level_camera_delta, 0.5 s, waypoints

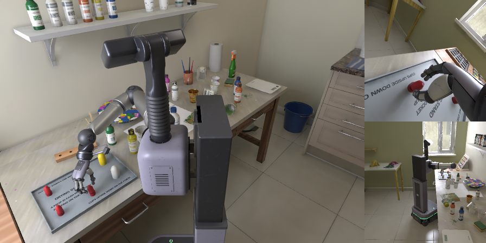R -396 734 640, 16 98 -7, -39 0 -92, 35, tips 13 16 104, 20 63 105, 6 63 105, -8 34 55. Base. Camera 784, -1 55 83, 100 2 0

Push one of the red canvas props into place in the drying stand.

R502512500500500500495t500504500i500496500m500496500r500500501 B500500500
